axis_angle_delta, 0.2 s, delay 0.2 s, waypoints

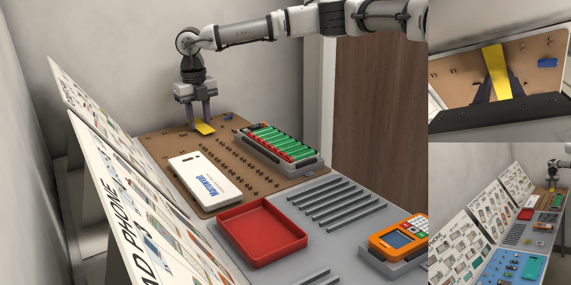R 732 -402 19, 1 0 -100, -90 -43 -1, 35. Base. Camera 670 556 405, 3 -90 -43, -99 2 -10

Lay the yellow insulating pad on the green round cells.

position: -1.0 1.0 4.0; rotation: 0.08 0.34 0.94 0.7; gripper: 3.3
base: 0.0 0.0 0.0
